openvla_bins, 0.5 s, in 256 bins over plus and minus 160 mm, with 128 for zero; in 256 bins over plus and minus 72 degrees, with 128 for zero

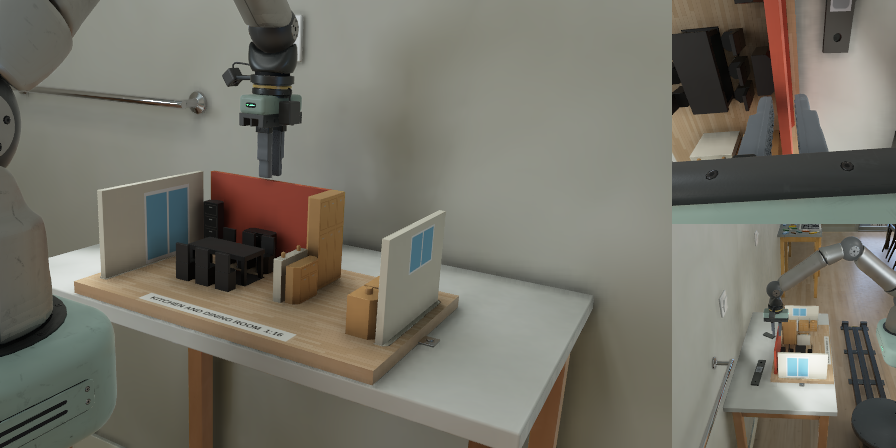R -108 -90 1076, -5 97 25, 49 -20 85, 18. Base. Camera 360, 5 -97 -25

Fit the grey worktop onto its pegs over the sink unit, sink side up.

106 115 193 128 134 130 81 128 128 128
